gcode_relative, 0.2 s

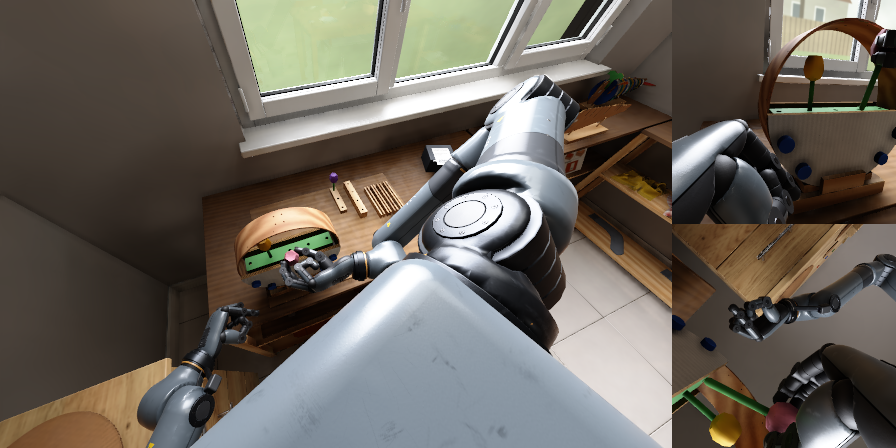R 338 -121 266, 96 28 4, -28 96 -8, 27, tips 16 26 123, 25 68 125, 6 71 124, -13 42 57. L 351 29 116, -7 -71 -70, -91 33 -25, 0, tips 24 -44 81, 24 -47 124, 6 -44 75, -13 -40 67. Base. Head -41 55. Camera 104 -47 739, 43 -37 -82, -65 -76 0

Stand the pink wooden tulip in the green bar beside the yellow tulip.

T1 G91 G1 X19.0 Y-5.7 Z-1.2 A0.3 B0.4 C0.0 S11.8
